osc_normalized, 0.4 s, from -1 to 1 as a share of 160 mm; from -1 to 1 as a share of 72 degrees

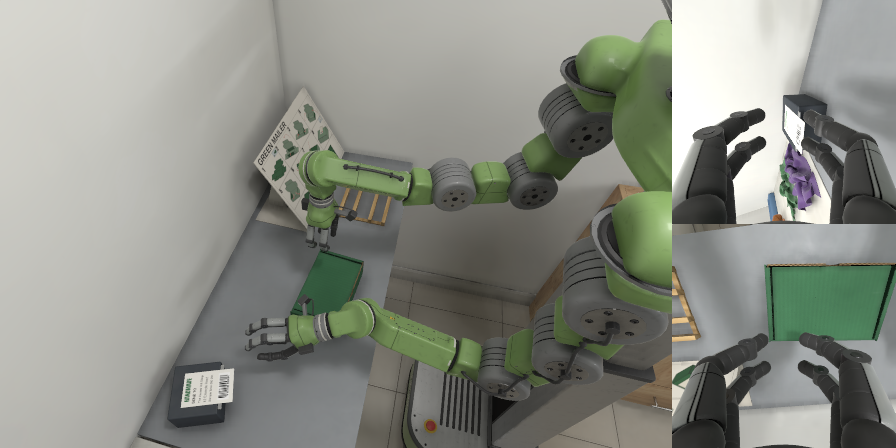R 577 -72 165, 0 0 -100, 7 100 0, 34, tips 19 -25 146, 18 25 146, -18 24 147, -18 -24 147. L 646 245 138, 89 34 -31, -29 -11 -95, 42, tips 18 29 147, 18 -29 147, -18 -29 146, -18 29 147. Base. Camera 366 562 1016, 17 -62 -77, -97 -26 -1

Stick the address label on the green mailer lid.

[0.000, -0.021, 0.001, 0.002, 0.000, 0.000, 0.47, 0.000, 0.000, 0.000, 0.000, 0.000, 0.000, 0.000, 0.000, 0.000, 0.000, 0.000, 0.000, 0.002, -0.019, 0.003, 0.002, 0.000, 0.000, 0.33, 0.000, 0.000, 0.000, 0.000, 0.000, 0.000, 0.000, 0.000, 0.000, 0.000, 0.000, 0.000, 0.000, 0.153, 0.000]
